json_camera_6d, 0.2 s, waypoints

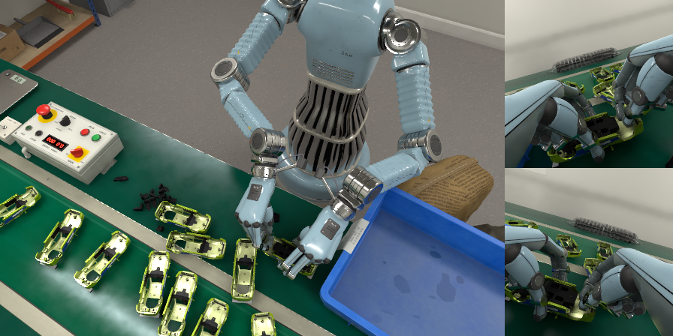R 39 181 912, 37 70 61, -50 70 -51, 0, tips 17 80 126, 21 93 127, 3 71 76, -9 63 64, -21 61 57. L 95 213 902, -38 39 84, 47 -70 54, 50, tips 16 -53 128, 25 -120 127, 7 -120 127, -9 -63 59, -22 -62 51. Camera 898, -1 -57 -82
{"right": {"position": [0.039, 0.181, 0.912], "rotation": [0.786, 0.115, -0.607, -0.495, 0.705, -0.508], "gripper": 0.000, "thumb": [0.017, 0.080, 0.126], "index": [0.021, 0.093, 0.127], "middle": [0.003, 0.071, 0.076], "ring": [-0.009, 0.063, 0.064], "little": [-0.021, 0.061, 0.057]}, "left": {"position": [0.095, 0.213, 0.902], "rotation": [-0.795, -0.600, -0.087, 0.470, -0.700, 0.538], "gripper": 0.050, "thumb": [0.016, -0.053, 0.128], "index": [0.025, -0.120, 0.127], "middle": [0.007, -0.120, 0.127], "ring": [-0.009, -0.063, 0.059], "little": [-0.022, -0.062, 0.051]}}

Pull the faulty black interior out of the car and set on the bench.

{"right": {"position": [0.039, 0.187, 0.917], "rotation": [0.786, 0.115, -0.607, -0.495, 0.704, -0.509], "gripper": 0.000, "thumb": [0.017, 0.082, 0.125], "index": [0.021, 0.092, 0.127], "middle": [0.003, 0.070, 0.074], "ring": [-0.009, 0.063, 0.065], "little": [-0.020, 0.061, 0.056]}, "left": {"position": [0.095, 0.213, 0.902], "rotation": [-0.795, -0.601, -0.087, 0.470, -0.699, 0.539], "gripper": 0.035, "thumb": [0.016, -0.070, 0.127], "index": [0.024, -0.107, 0.126], "middle": [0.006, -0.107, 0.125], "ring": [-0.010, -0.064, 0.058], "little": [-0.021, -0.062, 0.051]}}
